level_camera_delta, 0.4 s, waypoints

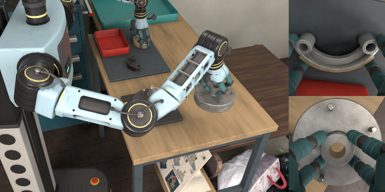R 256 680 856, 24 93 28, 76 0 -65, 23, tips 18 -19 130, 19 20 131, -19 20 130, -19 -19 130. L -6 852 1453, 0 100 0, 46 0 -89, 97, tips 19 56 131, 19 -57 132, -19 -48 132, -19 48 132. Base. Camera 887, 1 65 76, 100 -2 0

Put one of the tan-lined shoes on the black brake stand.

R500498499501500500486t500526488i502458471m502461475r502536479 L500480500501500500481t499462497i500557491m500549490r500452490 B500500500
